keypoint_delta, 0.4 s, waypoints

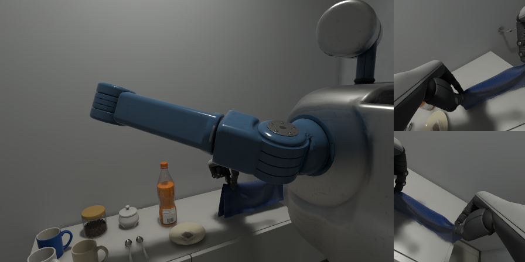R 344 457 1115, -13 99 -7, -42 1 91, 0, tips 22 54 177, 23 74 179, 9 64 89, -14 61 79, -31 60 72. L 127 460 1018, 13 99 7, 43 1 -90, 0, tips 21 -56 175, 23 -78 176, 9 -64 89, -14 -61 79, -31 -59 73. Camera 636, -1 21 98, 100 5 0

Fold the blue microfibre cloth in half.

R500500500t504541481i508460479m500500500r500500500l501500500 L500500499500501502500501502t505466485i507533484m500501501r500500500l501500501
